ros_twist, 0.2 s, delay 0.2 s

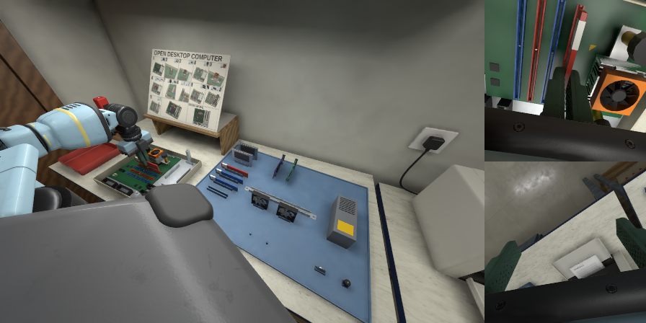R 331 -374 400, 0 0 -100, 0 100 0, 110. L 211 718 57, 0 0 -100, 92 40 0, 4. Base. Head 49 41. Camera 180 63 509, 49 56 -66, 75 -66 0

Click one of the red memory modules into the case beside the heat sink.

right_twist: {linear: {x: 0.000, y: 0.000, z: 0.000}, angular: {x: 0.00, y: 0.00, z: 0.00}}
right_gripper: {position: 0.110}
left_twist: {linear: {x: 0.006, y: 0.001, z: -0.046}, angular: {x: 0.00, y: 0.00, z: 0.00}}
left_gripper: {position: 0.000}
cmd_vel: {linear: {x: 0.000, y: 0.000}, angular: {z: 0.00}}
head: {pan: 0.00, tilt: 0.00}
